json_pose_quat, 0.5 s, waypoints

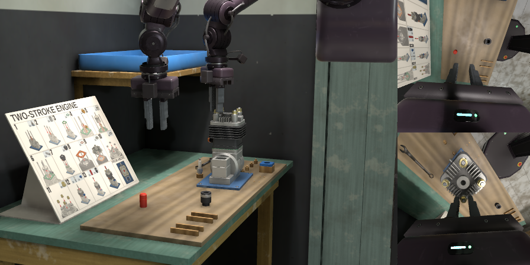R 470 -200 238, 0 -1 -100, -80 61 0, 21. L 521 118 233, 1 -11 -99, -100 -5 0, 26. Base. Camera -92 1473 475, 34 -92 -17, -94 -35 0
{"right": {"position": [0.470, -0.200, 0.238], "rotation": [0.003, 0.444, -0.896, 0.002], "gripper": 0.021}, "left": {"position": [0.521, 0.118, 0.233], "rotation": [0.038, 0.725, -0.686, 0.040], "gripper": 0.026}, "base": [0.000, 0.000, 0.000]}

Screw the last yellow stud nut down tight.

{"right": {"position": [0.470, -0.201, 0.238], "rotation": [0.003, 0.445, -0.895, 0.001], "gripper": 0.003}, "left": {"position": [0.522, 0.118, 0.233]}}
